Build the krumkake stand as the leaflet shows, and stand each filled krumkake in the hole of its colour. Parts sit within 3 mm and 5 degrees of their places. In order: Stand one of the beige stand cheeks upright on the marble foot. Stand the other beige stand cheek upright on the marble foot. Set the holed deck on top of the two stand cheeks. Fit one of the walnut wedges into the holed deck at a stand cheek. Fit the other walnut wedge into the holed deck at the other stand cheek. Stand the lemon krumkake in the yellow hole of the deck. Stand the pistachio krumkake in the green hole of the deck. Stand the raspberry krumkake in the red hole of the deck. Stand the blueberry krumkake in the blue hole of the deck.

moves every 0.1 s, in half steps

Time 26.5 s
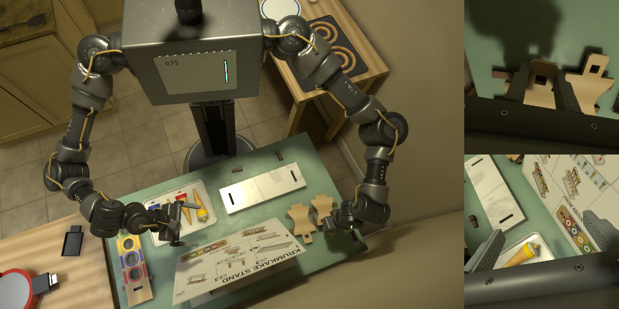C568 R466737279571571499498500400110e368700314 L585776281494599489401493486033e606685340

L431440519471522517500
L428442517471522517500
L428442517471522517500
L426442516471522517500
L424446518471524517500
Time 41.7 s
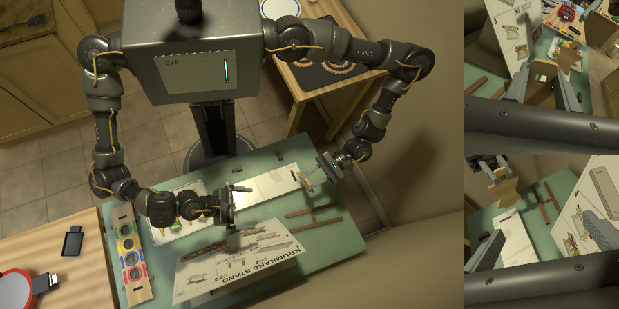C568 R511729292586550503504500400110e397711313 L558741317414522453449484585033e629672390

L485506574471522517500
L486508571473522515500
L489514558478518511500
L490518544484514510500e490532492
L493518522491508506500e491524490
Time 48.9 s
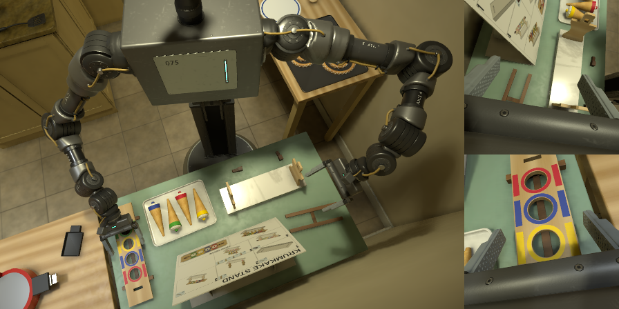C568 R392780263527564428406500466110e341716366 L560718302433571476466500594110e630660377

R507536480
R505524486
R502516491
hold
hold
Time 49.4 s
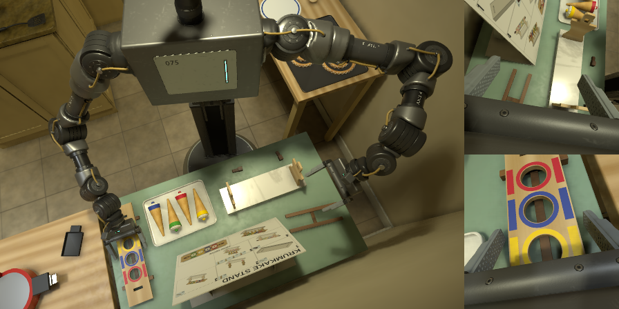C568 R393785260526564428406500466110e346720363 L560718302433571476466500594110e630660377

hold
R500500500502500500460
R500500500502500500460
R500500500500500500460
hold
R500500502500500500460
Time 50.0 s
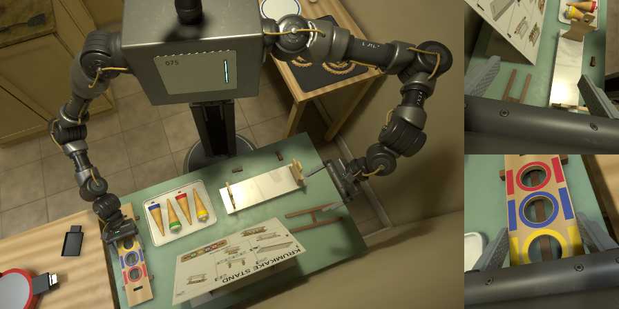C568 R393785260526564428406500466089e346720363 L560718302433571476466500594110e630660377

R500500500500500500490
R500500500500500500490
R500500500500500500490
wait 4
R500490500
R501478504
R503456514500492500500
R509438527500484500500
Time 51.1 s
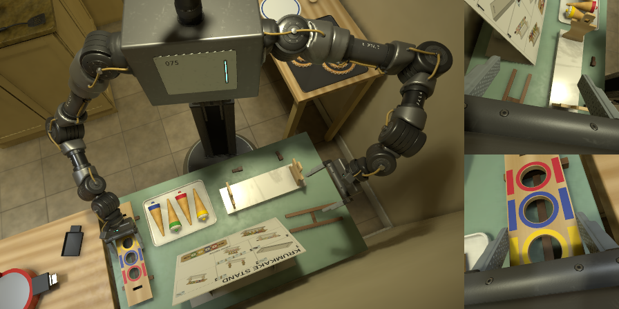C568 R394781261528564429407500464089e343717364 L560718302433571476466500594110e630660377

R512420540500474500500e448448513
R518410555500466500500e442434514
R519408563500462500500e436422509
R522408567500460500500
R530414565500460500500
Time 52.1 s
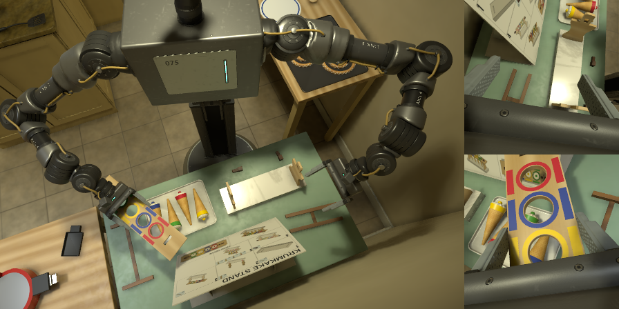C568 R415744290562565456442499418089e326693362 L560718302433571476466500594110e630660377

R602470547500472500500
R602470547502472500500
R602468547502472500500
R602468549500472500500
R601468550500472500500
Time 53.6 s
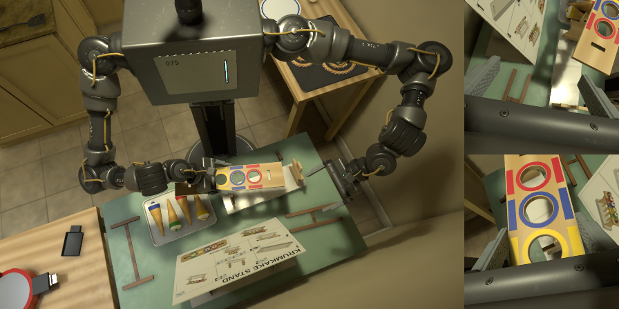C568 R496734319575566508511500401089e389714317 L560718302434571476466500594110e630660377

R605520518500476500500
R607520517500476500500
R599520517500478500500
R579522514500484500500
R556524509500488498500
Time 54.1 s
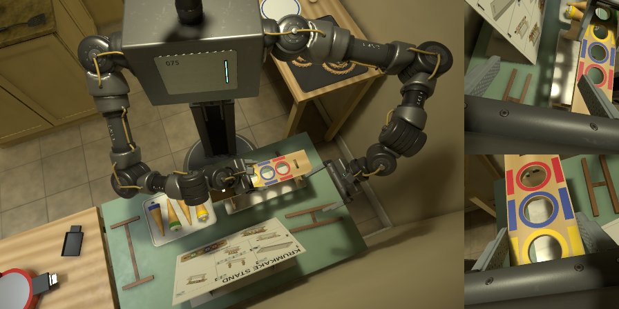C568 R522740324571566524531500405089e415713314 L561718302433571476466500594110e630660377

R530522503
R509516502500498500500
hold
hold
hold
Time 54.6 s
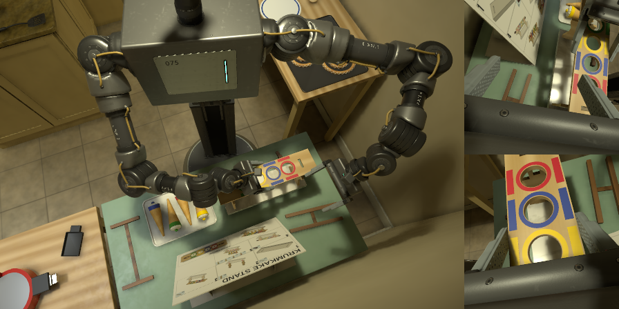C568 R526744324570566525534500406089e419713315 L560718302433571476466500594110e630660377

R500500500
hold
hold
R498502499
R500506498
R500508500
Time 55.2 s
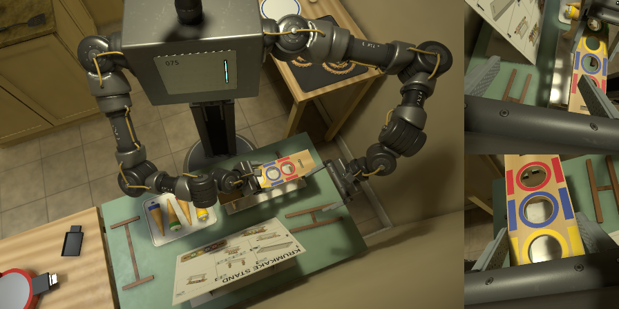C568 R526745324570566525534500406089e419714315 L561718302433571476466500594110e630660377

R500508500
R500508500
R500506500
R500504500
hold
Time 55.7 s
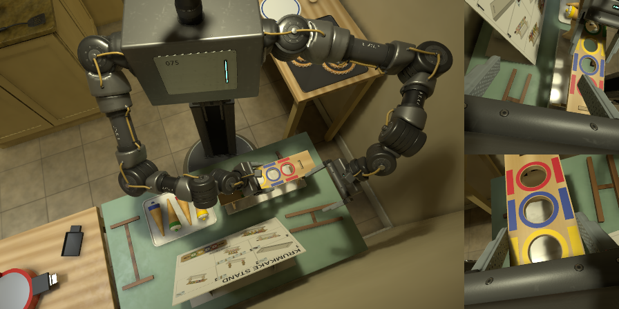C568 R527747324570566525534500406089e419714315 L561718302433571476466500594110e630660377

hold
R498500500
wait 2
R500500500
R500504500
R500506500
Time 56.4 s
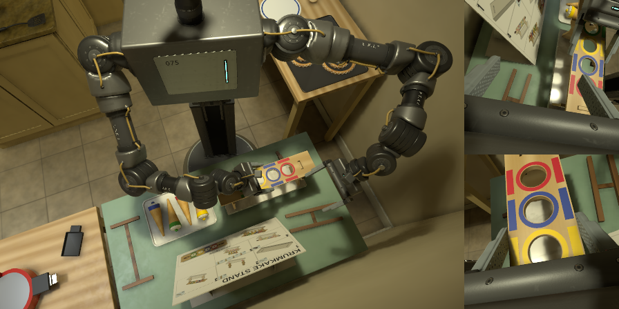C568 R527747324570566525534500406089e419715316 L561718302433571476466500594110e630660377

R498508500
R498508500
hold
hold
hold
R500504500
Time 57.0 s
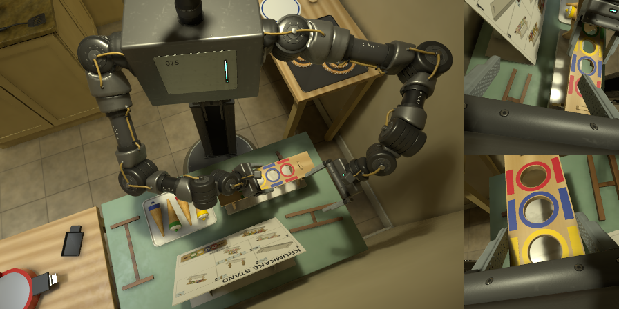C568 R526749324570566525534500406089e419715316 L561718302433571476466500594110e630660377

R500508500500500498500
R500514500
R498518500501500498500
R498522500501500498500
R498524500501500498500
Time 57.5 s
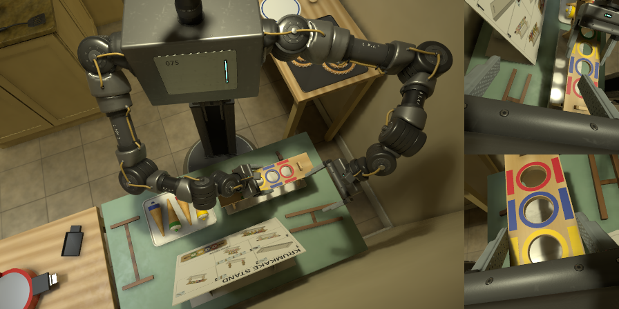C568 R526753324571565526534500406089e418717318 L561718302433571476466500594110e630660377

R500520500
R500516500500500498500e499512515
R500508500500500498500
R500504502500500498520
R500502500500500500500
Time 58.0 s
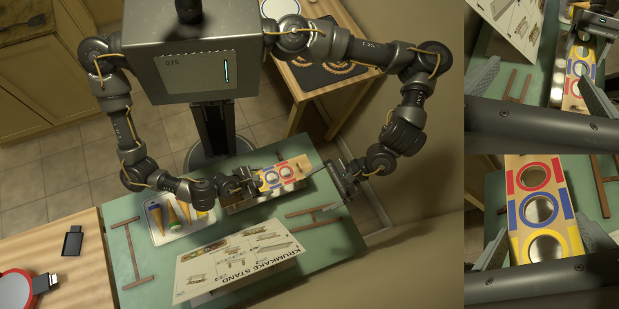C568 R527756324572564526534500406089e417719320 L561718302433571476466500594110e630660377

hold
hold
hold
hold
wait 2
R496494499
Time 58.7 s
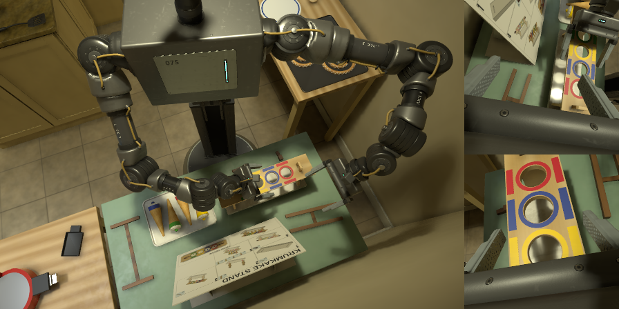C568 R527757324572564526534500406109e417719320 L561718302433571476466500594110e630660377

R491486498
R487472497
R485462496
R484454494
R484452494
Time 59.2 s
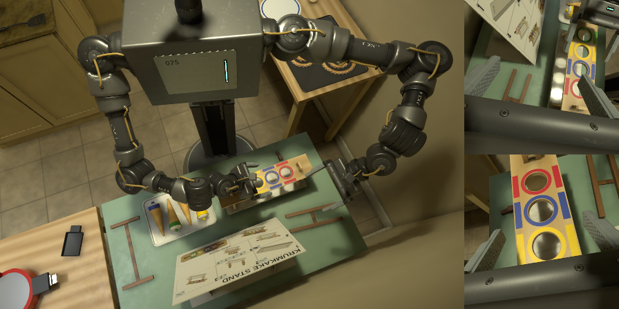C568 R523749323572564526534500406109e415717317 L561718302433571476466500594110e630660377

R491460496
R496472499
hold
R500494500
R500498500
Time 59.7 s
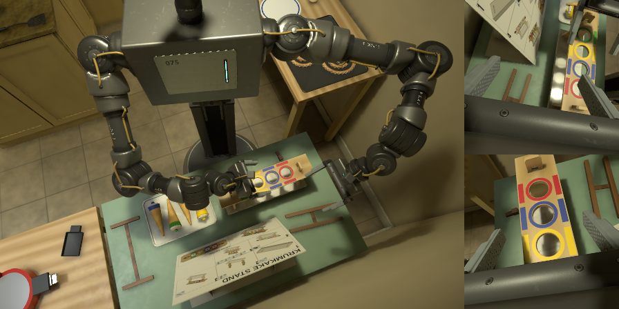C568 R522743322572564526534500406109e414714315 L561718302433571476466500594110e630660377

hold
hold
B498500503
B493500513
B485500525
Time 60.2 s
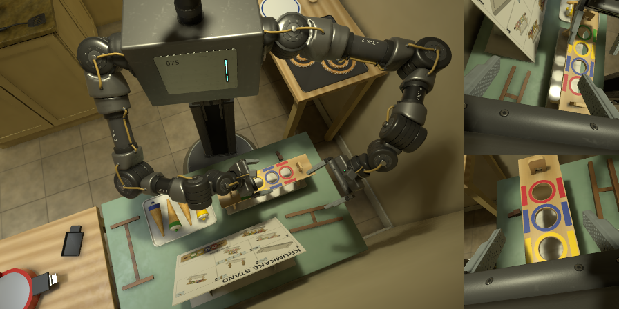C568 R524743325572564529537500407109e416714315 L563719306434571474463500593110e630660381

B477499537
R503498512 L505496511 B469499546
B464499552
L498496507 B460499560
B458498569
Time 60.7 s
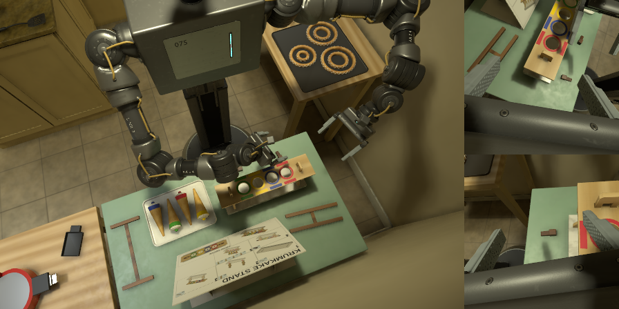C568 R537743358564564543556500417109e432714323 L580718347441570460444500583110e629660431

B457498572
R500498502 B458498570
L500500502 B459498567
B463498563
B469499553
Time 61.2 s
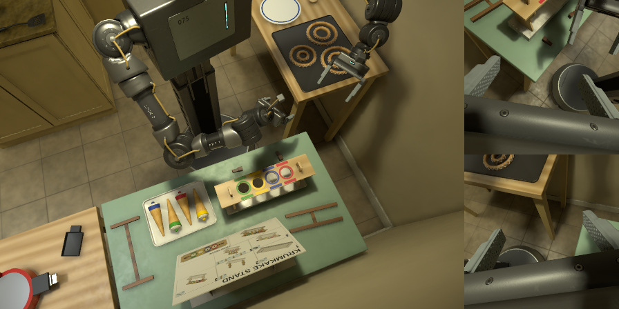C568 R543743399550564558575500434109e452714337 L587718400454570446424500565110e612660494

L496500493 B475499541
B482500529
R500502492 B490500517
B498500510
R501502494 L502502491 B501500518
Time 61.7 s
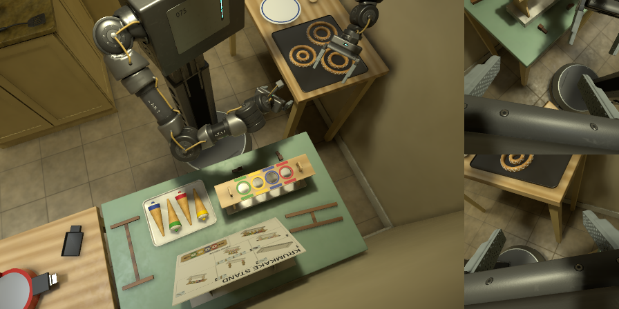C568 R543743410546564562580500440109e457714344 L586718414458570443419500559110e602660515

L503502495 B501500534
B500500551
R500498510 B500500562
L498498511 B500500569
B500500569
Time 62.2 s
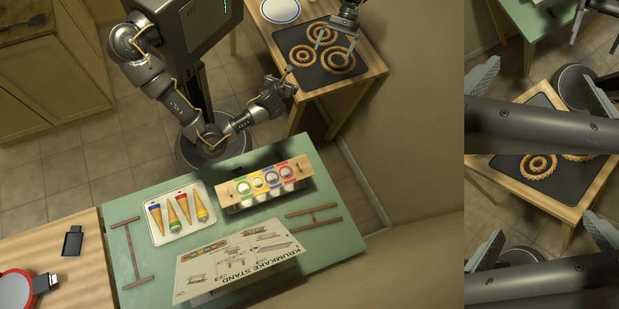C568 R550743430532564570591500458109e477714346 L592718443471570435409500541110e589660541

B500500563
B500500554
B501500541
B501500525
L499500496
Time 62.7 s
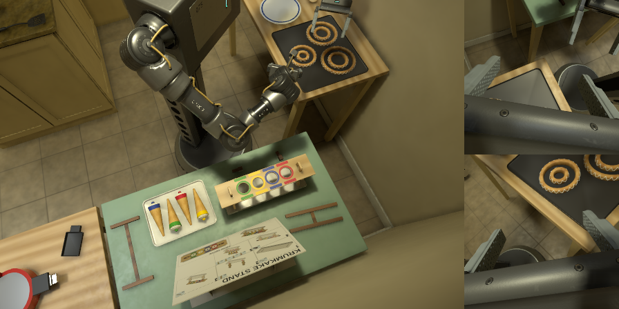C568 R552743445521564574596500473109e495714352 L591718465481570431404500527110e571660564

R501500496 L501500494
hold
hold
hold
hold
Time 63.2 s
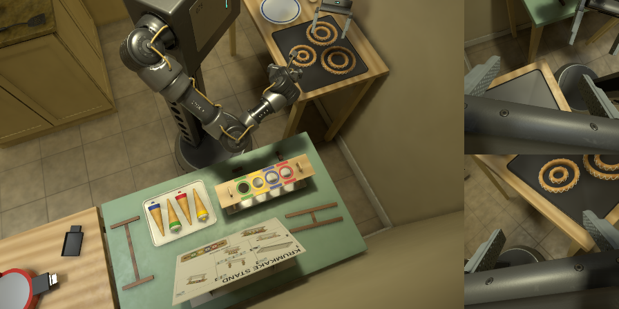C568 R552743444521564574596500473109e495714352 L591718463481571432404500527110e571660563

R494494491500504500460 L503498487498500500500
R488486476500508500460 L508496467496502501500
R477472454500516500460 L514492437492502502500
R467462434500524500460 L520490413490504502500
R461454423500528502461 L524488395489504505500
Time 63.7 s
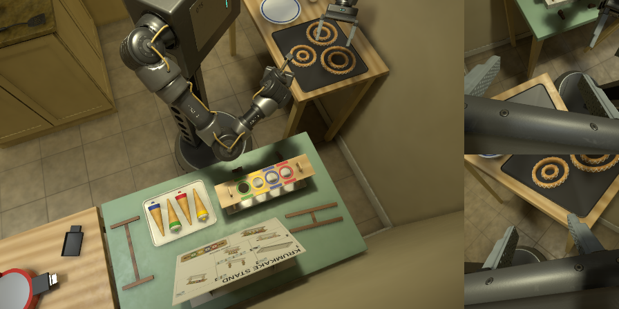C568 R547736434531564570591500459062e489715344 L595717450478566428404500529110e577664556

R459450417499530502500 L527486391489504505500
R457448416498532500500e461460415 L526486389486504503500
R457450416498532500500e462448412 L527486393488504503500
R455450416500530502500 L527486393490502502500
R457454416500530502500e458440422 L527488391492502502500
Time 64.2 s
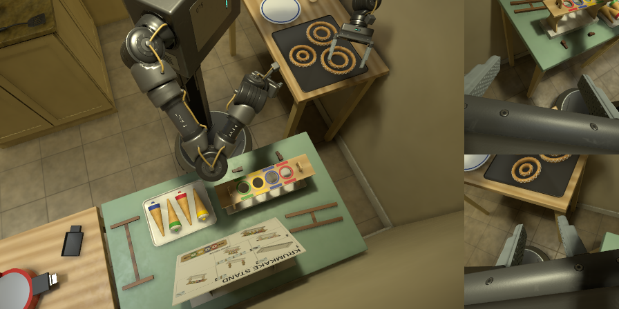C568 R536723412549565558576501435045e479705324 L602713421473558423406499533110e589670532

R454472412499528502500e446438421 L526488389492502502500
R455488414498526500500e428456431 L525488393492502502500
R463502431500520500500e425480452 L521490417494500499500
R472508453500512500500e438468457 L515494443496500499500
R479512466500508500500e450428448 L512494458
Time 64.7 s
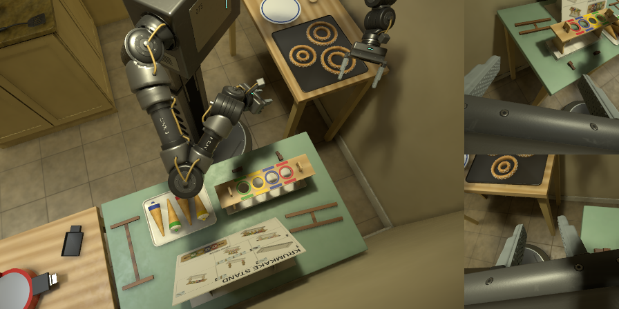C568 R526722394558565548563500423045e462694308 L607711399471553421406500535110e594671510

R482512469498506500500e465390441 L513494460496500501500
R481512465500508502500e473378447 L513496460
R481510463500508502500e484380461 L511496460498500500500
R481510465500508500500e496388474 L509496461
R482510467500508500500e509394486 L508496465
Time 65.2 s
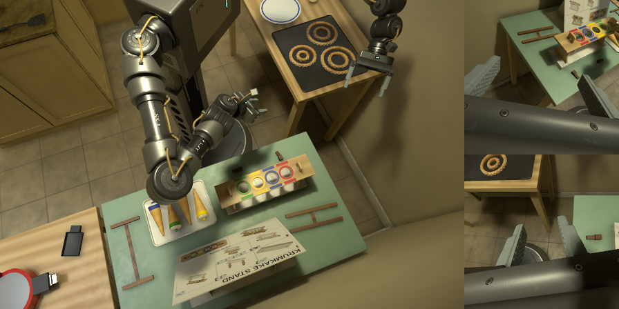C568 R521725386561566543558500418045e457665296 L610710388470552420406500535110e595670498

R482512469500508500500e513412493 L510496467
R484512469500508500500e497448495 L510496467498500500500
R483514465500508502500e467484490 L511496462
R470520444500512502500 L514496441498500500500
R453526423500518500500e364536484 L519492419
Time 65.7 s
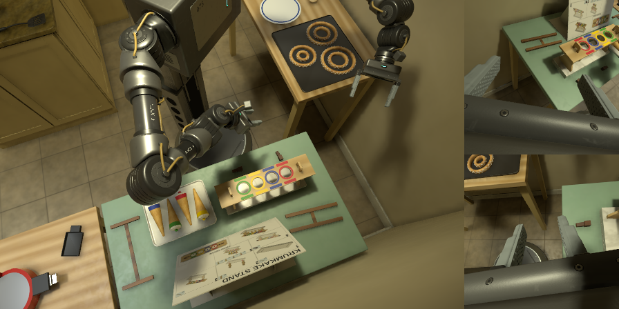C568 R516728375565567537550500413045e451654294 L614709377469550419406500535110e594667485

R445530408500522500500e336548494 L514490422498500500500
R445534408500522500500e341542508 L509492444
R454546423500520500500e376534516 L506496474
R465560441498516500500e415530516
R477578458498512500500 L506500507
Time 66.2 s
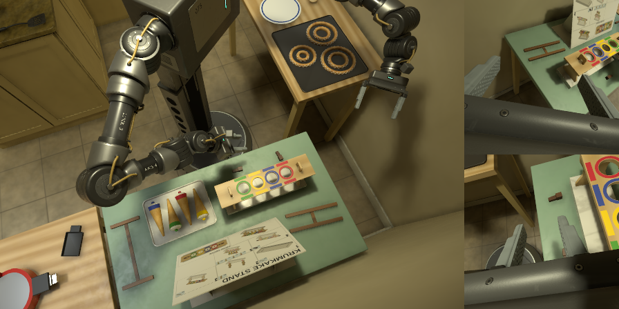C568 R504741354570567526534500406045e416664296 L615707367469550419406500535110e591663469

R484594467500510500500
R485604471500508500500
R485604471500508500500
R484600475500508500500
R487592479498508500500
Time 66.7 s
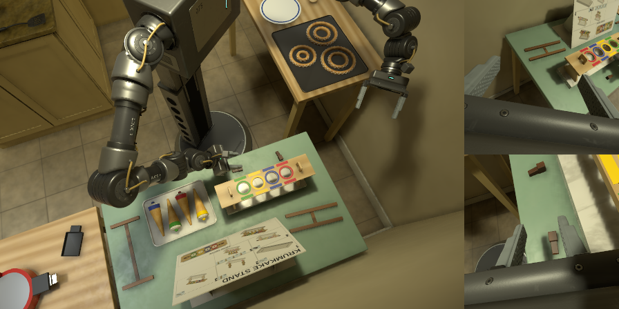C568 R500767347572567521527500404045e417677298 L616708367469550419406500535110e591663469

R490570484498506500500
R496544491e515522504
R497522495500502500500
hold
hold
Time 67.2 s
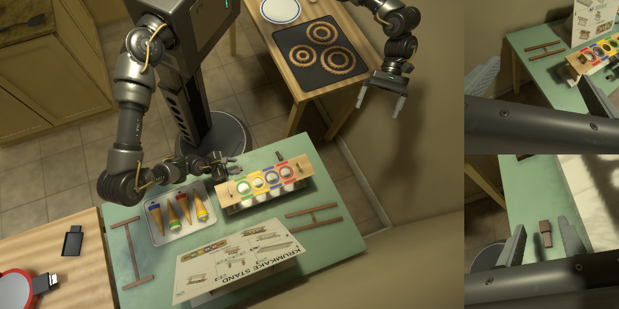C568 R499775345572567519525500403045e420683300 L616708367469550419406500535110e591663469

hold
hold
hold
R506508501
R513518503
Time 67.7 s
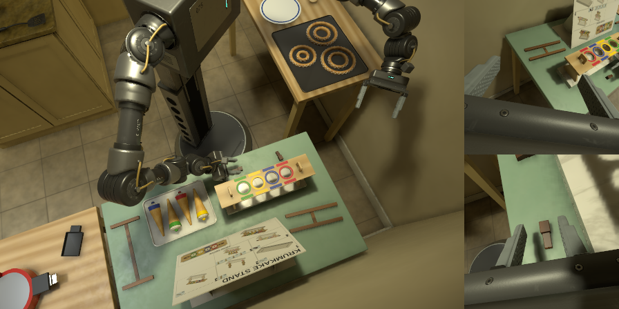C568 R500776345572567519525500403045e420683300 L616708367469550419406500535110e591663469

R522528505
R526534506
R526534506500500502500
R522530505
R515520503
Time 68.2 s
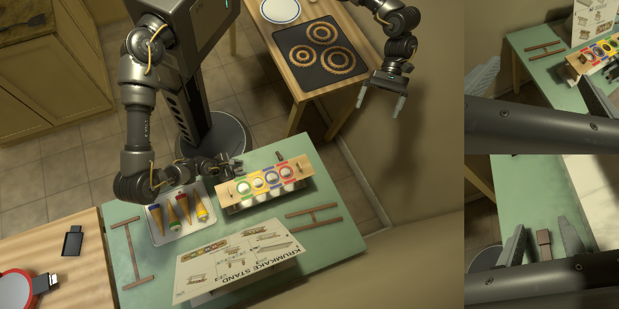C568 R506784346572567519525500403045e428690302 L616708367469550419406500535110e591663469

R507512502
R502504501
hold
hold
R500500500500500500460
R500500500500500500460
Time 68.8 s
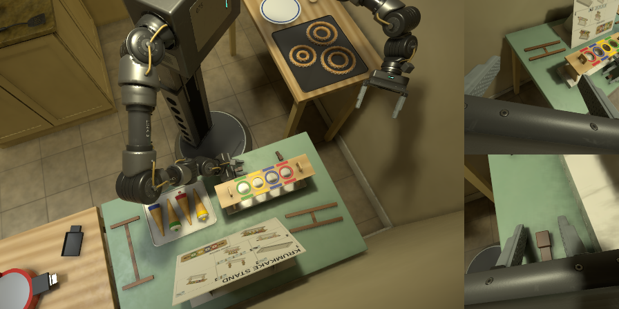C568 R506785347572567519525500403045e429691302 L616708367469550419406500535110e591663469

R500500500500500500460
R500498500500500500460
hold
hold
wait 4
R500490500
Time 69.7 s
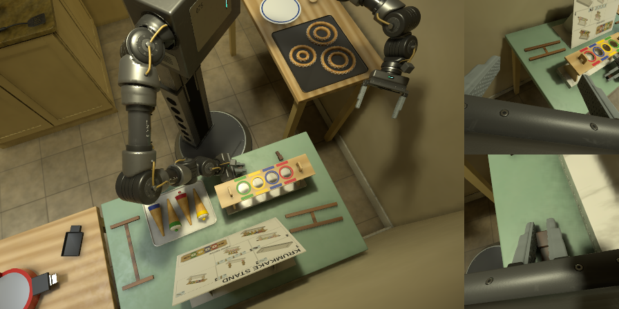C568 R506785346572567519525500403016e429691302 L616708367469550419406500535110e591663469

R500476502
R507452504
R512430507500498500500e494458483
R521410509e495446479
R528400512500496500500e495444481
